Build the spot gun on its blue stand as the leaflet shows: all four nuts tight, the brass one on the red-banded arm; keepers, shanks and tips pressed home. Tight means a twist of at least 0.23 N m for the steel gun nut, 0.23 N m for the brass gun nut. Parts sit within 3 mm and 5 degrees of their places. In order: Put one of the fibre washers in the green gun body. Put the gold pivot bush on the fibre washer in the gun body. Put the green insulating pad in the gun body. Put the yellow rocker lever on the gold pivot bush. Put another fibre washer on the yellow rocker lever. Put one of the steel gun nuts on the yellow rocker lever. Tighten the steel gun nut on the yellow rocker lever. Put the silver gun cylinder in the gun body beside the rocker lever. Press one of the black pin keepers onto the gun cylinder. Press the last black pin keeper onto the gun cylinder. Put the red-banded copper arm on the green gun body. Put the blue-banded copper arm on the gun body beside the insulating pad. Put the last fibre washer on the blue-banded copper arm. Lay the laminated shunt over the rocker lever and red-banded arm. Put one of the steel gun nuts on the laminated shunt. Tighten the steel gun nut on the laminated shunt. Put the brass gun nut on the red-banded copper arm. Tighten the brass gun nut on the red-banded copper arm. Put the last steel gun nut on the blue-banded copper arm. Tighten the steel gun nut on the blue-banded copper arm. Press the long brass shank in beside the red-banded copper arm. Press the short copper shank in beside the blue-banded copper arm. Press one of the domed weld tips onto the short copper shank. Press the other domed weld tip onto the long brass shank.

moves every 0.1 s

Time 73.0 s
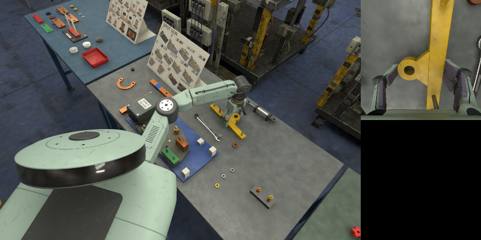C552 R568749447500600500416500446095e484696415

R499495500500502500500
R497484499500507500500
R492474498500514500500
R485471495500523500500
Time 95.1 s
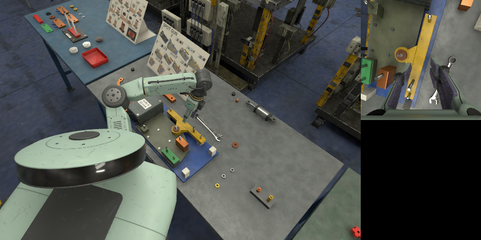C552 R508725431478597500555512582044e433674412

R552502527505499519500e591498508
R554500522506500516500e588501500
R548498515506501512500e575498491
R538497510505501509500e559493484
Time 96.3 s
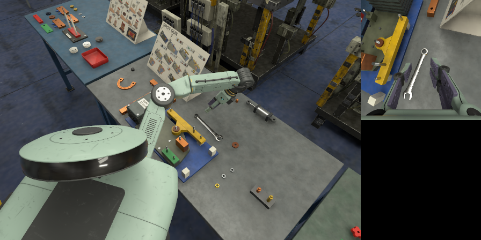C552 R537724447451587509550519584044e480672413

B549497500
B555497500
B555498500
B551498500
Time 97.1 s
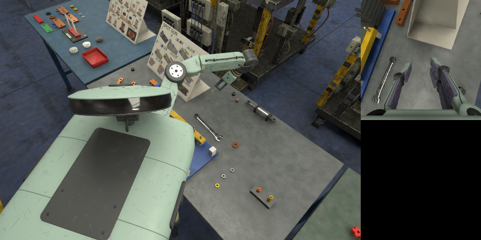C552 R548725479451587508550520584044e492672447

hold
hold
hold
hold
hold
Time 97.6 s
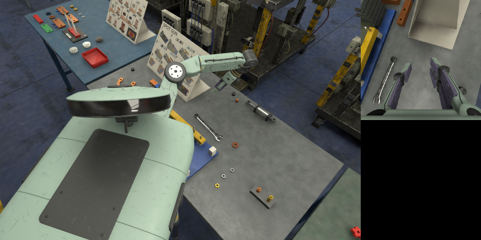C552 R547725479451587509550520584044e491672446

hold
R504488503500501501500e508492493
R510476508500502501500e519484484
R521470516501505503500e538485475
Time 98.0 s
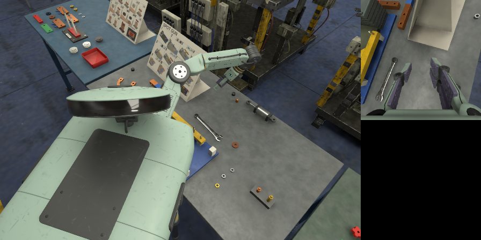C552 R549719481450586509551520584044e495669443

R527471525502507504500e554495469
R522477530504507505500e551506473
R511486531505506505500e540515481
R505492531504506505500e537524485
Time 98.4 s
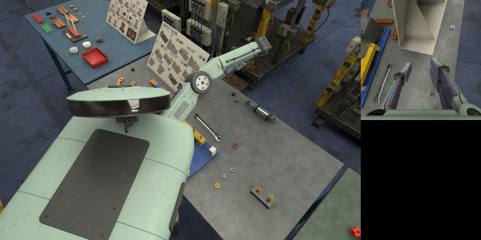C552 R558709494445582518557521579044e516671432

R498495534506505505500e530529490
R485501543512502506500e513524503
R473510550516498507500e492517515
R471520551519495505500e483513522
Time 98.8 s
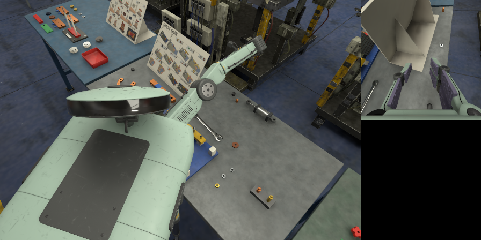C552 R550711512439573531556512582044e523681432

R474528550521494503500e478514523
R475532548520496500500e475513525
R474532547518497498500e473513523
R473531545517498498500e475512519
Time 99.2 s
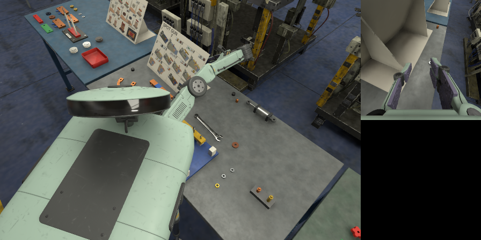C552 R541722530436563544550492586044e513688442

R474529542516499499500e477514516
R476526537514500499500e479515515
R480521530512501499500
R484516524509501500500
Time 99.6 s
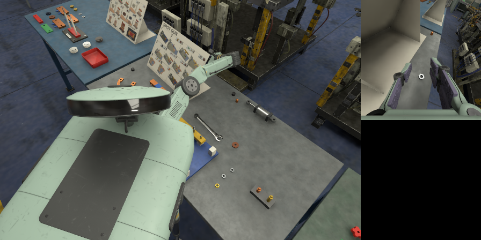C552 R531732545436554555549474583044e506694448

R489511517506500500500
R495506508503500500500
hold
hold
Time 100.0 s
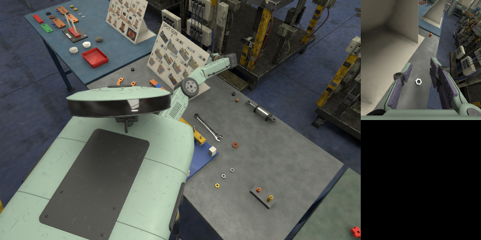C552 R528735549436550558549469581044e505696449

hold
R509492496496504500487
R517483492491509500500
R524475489488513500500
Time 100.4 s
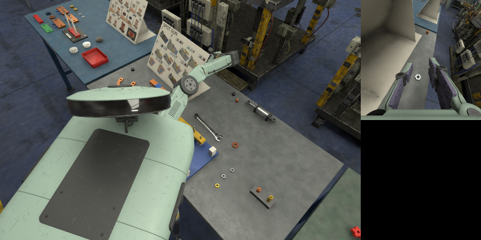C552 R532730547441555559556476579034e504693448

R529471487486516501500
R534470485485518501500
R536470485485519501500
R536471486487520500500
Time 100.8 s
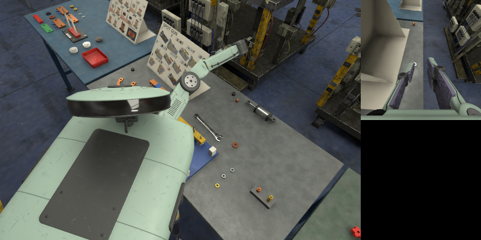C552 R547717541457568559577493564031e506685445

R537474485488521500500
R540476485490521499500
R541479486492521498500
R538484487494519498500
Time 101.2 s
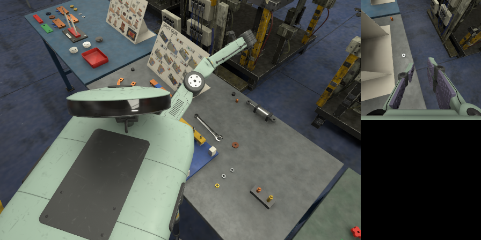C552 R565707535477577560593499537031e512681440

R531488490495516499500
R517494495498509499500
R506499498
R499499501500500500500
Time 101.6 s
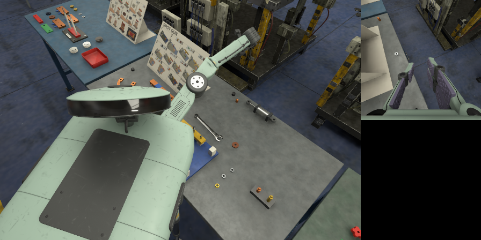C552 R571705532484579560596499527031e515680438

hold
hold
hold
B500503500
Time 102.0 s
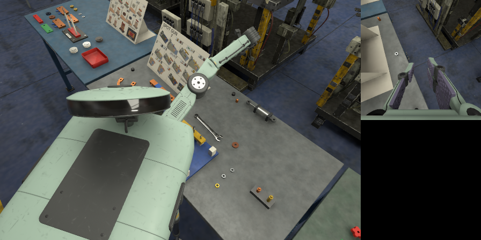C552 R571705533484579559596499527031e516680437

B502508500
B503513500
R499501501 B505518500
B506524500
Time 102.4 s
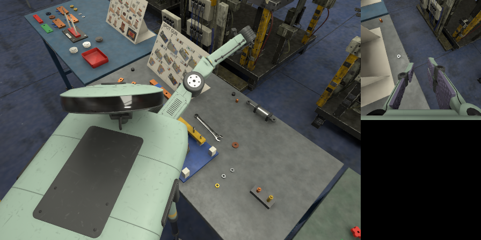C552 R566705535484579559596499527031e512680440

B507528500
B508532500
B509535500
B510538500
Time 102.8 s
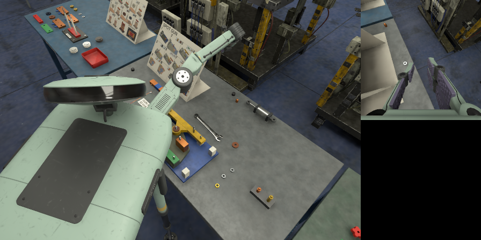C552 R552705543484579559596499527031e499680447

B511540500
B511541500
B511542500
B511542500
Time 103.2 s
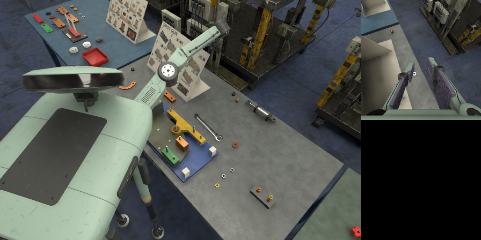C552 R538705552484579559596499527031e484680456

B511542500
B510541501
B510538501
B509535500
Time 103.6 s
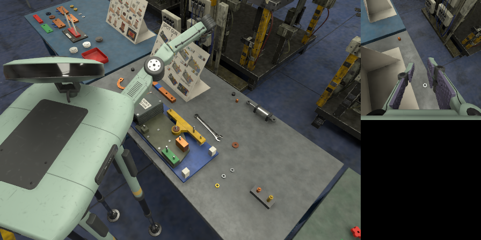C552 R520705562484579559596499527031e468680466

R501500500 B508532499
B507528500
B506523500
B505518500
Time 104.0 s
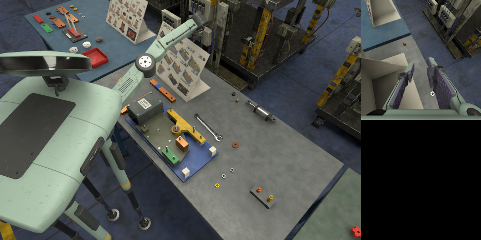C552 R510705568484579559596499527031e457680472

B504513500
B502508500
hold
hold
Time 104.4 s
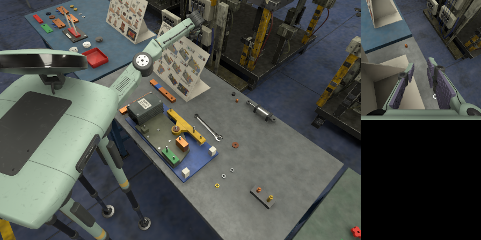C552 R508705570484579559596499527031e454680474

hold
hold
hold
hold
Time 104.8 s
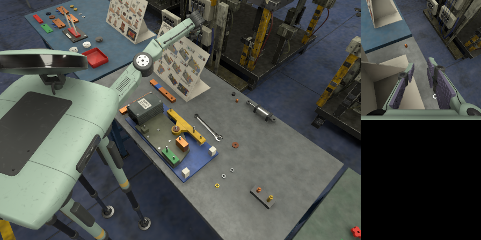C552 R508705569484579559596499527031e454680474

R512499494498508498500
R524498487496517495500
R529497483495521493500
R528499482496523493500
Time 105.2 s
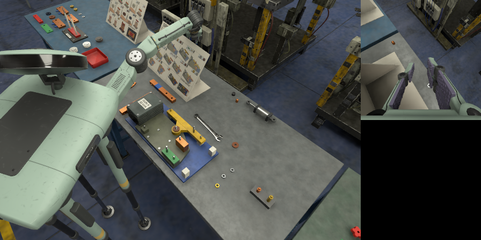C552 R518704564504583556600493503031e446677478

R526501481498525492500
R521503480500524491500e458496518
R518509480501524490500e455501518
R516518480503523491500
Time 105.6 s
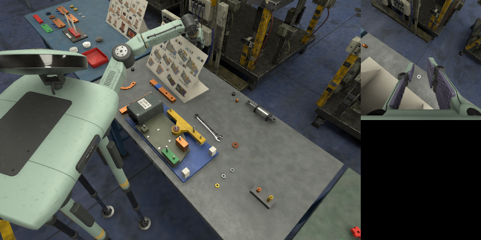C552 R526706557529580552595483473031e429676485

R511535484503519492500
R508549489502513493500e469526515
R504551494502508495500e479524512
R502551497e486524509
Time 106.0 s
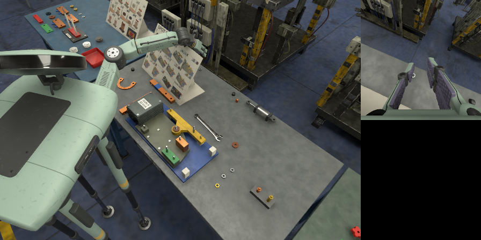C552 R530718551548573549584476452031e417683490

R502505503500500500500e500500500
R502501504498499502500
R500503503
hold
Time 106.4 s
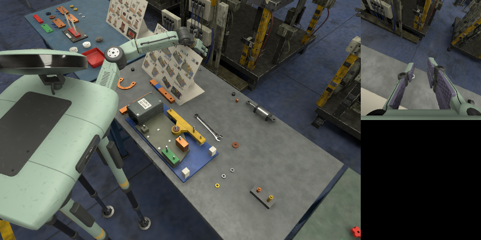C552 R530717552548573549585476453031e417683490

R499508501
R501502501500500500500
R502499502
R503497503
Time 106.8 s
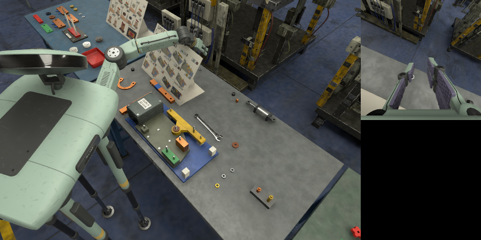C552 R531716552548573549585475453031e418683490

R503497503
R503497502
hold
hold
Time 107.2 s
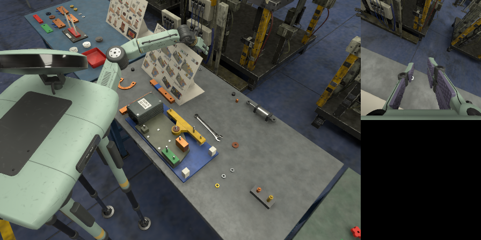C552 R532714553548573548585476453031e419683490

hold
R500499500
R500493500
R500486500
R500478500
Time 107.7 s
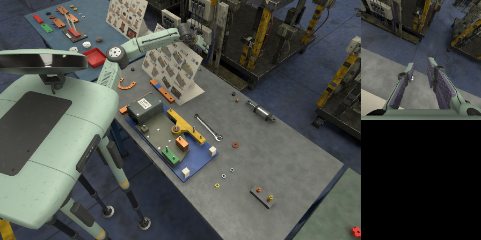C552 R532711553548573549585476453031e420682489

R500472500
R500469500
R500471499
R501477499
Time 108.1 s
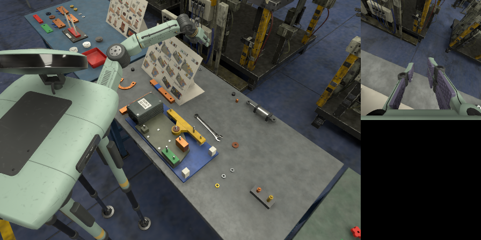C552 R532699552548573548585476453031e423678487

R500484500
R500492501
R500497500
hold
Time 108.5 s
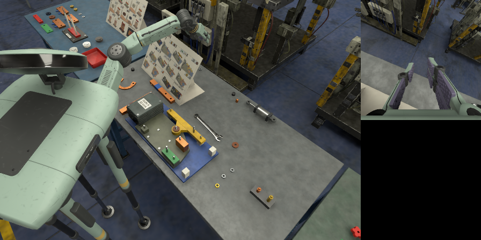C552 R532694552548573548585476453031e424676486

hold
hold
B499498500
B498494500
B496489500
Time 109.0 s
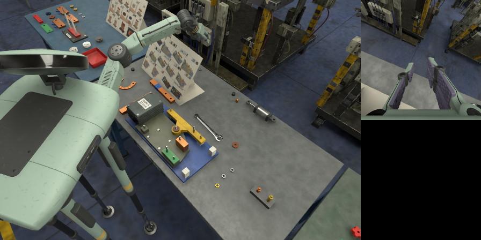C552 R533694552548573549585476453031e425676486

B494484500
B492479500
B491475500
B490472500
